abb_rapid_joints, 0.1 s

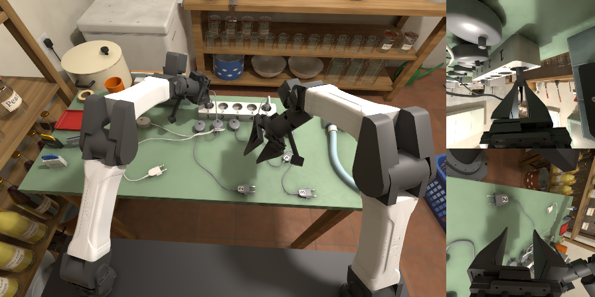R joints 17 33 83 58 48 20, 395 -63 934, -12 67 -74, 5 75 66, 52. L joints 12 53 60 16 63 -19, 666 104 895, 58 -59 -57, 70 71 -2, 13. Camera 26 4 1496, 57 3 -82, 6 -100 0
T_ROB_R: MoveAbsJ [17.4,33.2,82.9,57.5,47.8,20.1], vmax, fine, tool0;
T_ROB_R: g_MoveTo 51.8;
T_ROB_L: MoveAbsJ [12.1,53.5,59.9,15.9,63.1,-18.6], vmax, fine, tool0;
T_ROB_L: g_MoveTo 12.7;

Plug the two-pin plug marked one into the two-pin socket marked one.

T_ROB_L: MoveAbsJ [12.2,53.6,60.3,15.5,63.3,-19.0], vmax, fine, tool0;
T_ROB_L: g_MoveTo 2.7;
